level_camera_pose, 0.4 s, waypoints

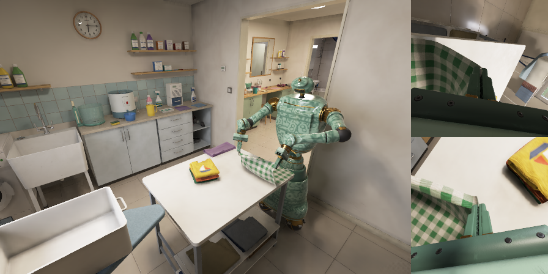R 242 664 1280, -19 82 -54, -98 -10 20, 2. L 446 674 1054, -53 75 -40, -58 -66 -47, 2. Base. Camera 1637, -1 40 92, 100 2 0
R561666570481582446402490520002 L612668513447575460442434453002 B500500500

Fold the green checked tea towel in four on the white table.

R570662577488587452401488504000 L620665520449576461440436452002
